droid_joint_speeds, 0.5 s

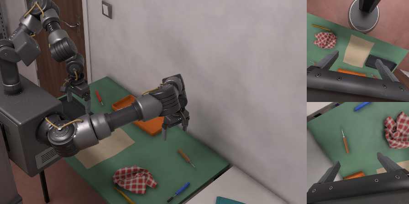R joints 106 30 -127 75 -66 21 59, 618 -344 958, 0 0 -100, -97 25 0, 110. L joints 130 -4 -93 121 -62 30 -139, 319 -29 1125, 0 0 -100, 0 100 0, 110. Torso joints 754. Base. Camera -498 -1105 2182, 61 50 -61, 66 -75 5

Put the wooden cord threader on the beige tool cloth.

[-0.01, -0.03, 0.00, -0.03, 0.00, 0.01, -0.01, 0.00, 0.00, 0.01, -0.01, 0.00, 0.00, 0.00, -0.01, 0.00, 0.000, 0.078, -0.003, -0.175]
